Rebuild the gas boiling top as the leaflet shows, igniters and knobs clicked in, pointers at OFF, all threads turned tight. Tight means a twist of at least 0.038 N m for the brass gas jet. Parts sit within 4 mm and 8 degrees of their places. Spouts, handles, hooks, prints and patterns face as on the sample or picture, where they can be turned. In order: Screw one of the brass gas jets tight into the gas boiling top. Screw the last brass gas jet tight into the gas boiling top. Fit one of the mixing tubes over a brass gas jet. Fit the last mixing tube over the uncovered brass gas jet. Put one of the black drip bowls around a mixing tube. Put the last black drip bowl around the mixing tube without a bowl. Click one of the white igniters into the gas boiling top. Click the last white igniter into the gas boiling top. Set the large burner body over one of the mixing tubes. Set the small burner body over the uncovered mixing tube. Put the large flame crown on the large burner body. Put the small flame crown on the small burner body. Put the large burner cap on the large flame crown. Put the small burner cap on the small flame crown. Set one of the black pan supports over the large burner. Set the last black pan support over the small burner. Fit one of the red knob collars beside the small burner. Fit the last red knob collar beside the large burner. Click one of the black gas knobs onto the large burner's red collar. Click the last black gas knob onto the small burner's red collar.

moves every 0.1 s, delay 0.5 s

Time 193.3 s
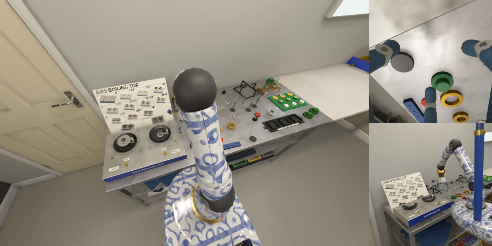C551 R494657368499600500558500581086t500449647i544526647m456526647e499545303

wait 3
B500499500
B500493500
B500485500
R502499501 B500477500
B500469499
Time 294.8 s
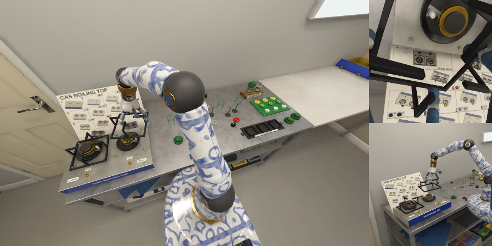C551 R421630358476597499403476493105t500421646i542530646m458530646e494548305

R492520487500492502500
R496513494500495501500
R500505498
R500500499
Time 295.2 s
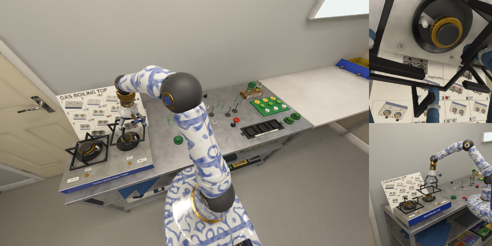C551 R417637353475597495405475482105t500421646i542530646m458530646e492549307

hold
hold
R501503500499499500500
R501509499
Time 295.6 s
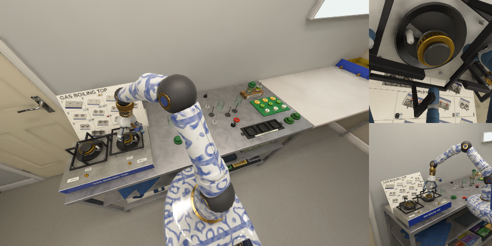C551 R413647347474596493408473472105t500421646i542530646m458530646e489552309

R500511500499500499500
R500512499
R500511499
R501509500
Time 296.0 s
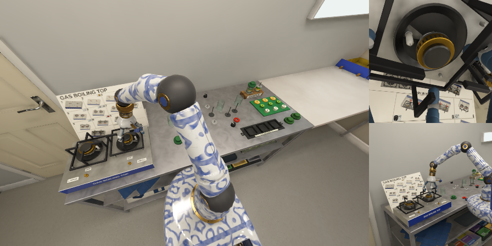C551 R413648347474596493408473471105t500421646i542530646m458530646e489552309

R501505500
hold
hold
hold
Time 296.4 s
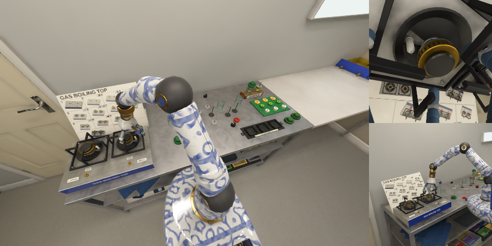C551 R413653347476597491408474471105t500421646i542530646m458530646e488554311

Rt500494499i514508500m486508500
Rt500482492i518510498m482510498
Rt500473484i522510496m478510496
Rt500475484i515506497m485506497
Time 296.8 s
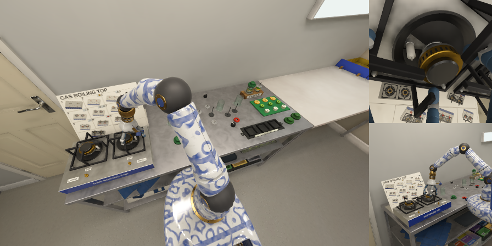C551 R413656347476597492408474471105t500421646i542530646m458530646e487555312

R500501500t500486490i501497501m499497501
Rt500494496i493493503m507493503
Ri491493502m508493502
R500499500t500501500i495495501m506495501
Rt500502501i494494501m507493502
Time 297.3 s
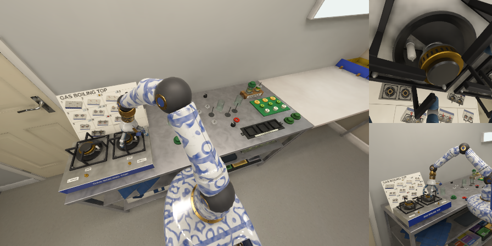C551 R413656347476597491408474471142t500399635i561540644m440539644e487555312

Rt500503501i494493501m508491502
Rt500502501i493493501m507491502
Ri495494501
Ri499496501m501496501
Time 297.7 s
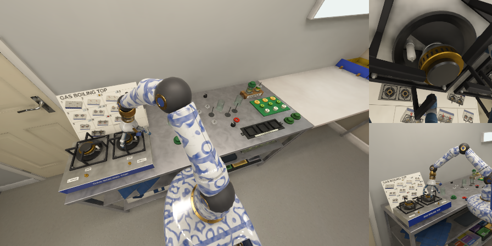C551 R413656347475596491408474471142t500389628i557535646m443535646e487555313

R500498500i502499500m498499500
R498496499
R498490499i504504499m496504498
R499483500m496506498
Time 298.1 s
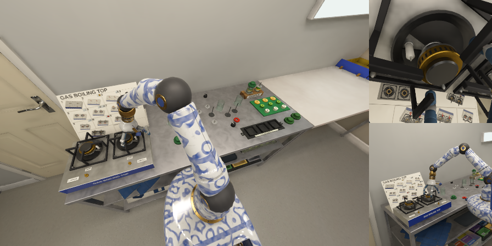C551 R413656347475596491408474471135t500392630i551530647m449529647e487555313

R500475500m498503499
R500469500t500501500i500501500
R500473500
R500482500i500499500
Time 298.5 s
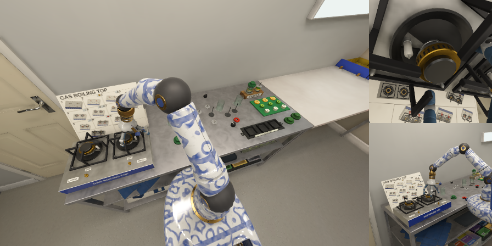C551 R412655346475597491408474471136t500392630i553529647m447528648e486555312

R500491500
hold
hold
hold
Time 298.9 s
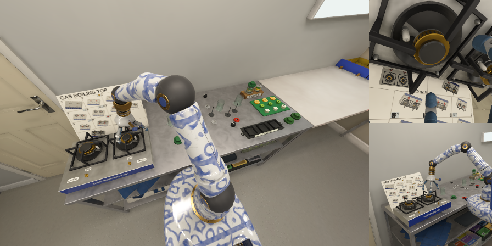C551 R412643346475596491408474471141t500393630i555533646m445533646e489552309

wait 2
Rt500503504i502501501m498501501
Rt500511509i507504501m493504501
Rt500518513i511506501m491505502
Rt500519511i512507500m491505501
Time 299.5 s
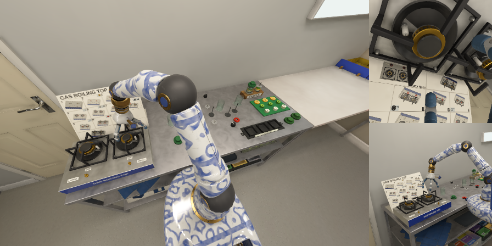C551 R412640346475596491408474471140t500393630i555532646m445532646e490551308

Rt500514507i509505499m491505499
hold
hold
hold
R508498503500501499500t500505501i498499500m502498500
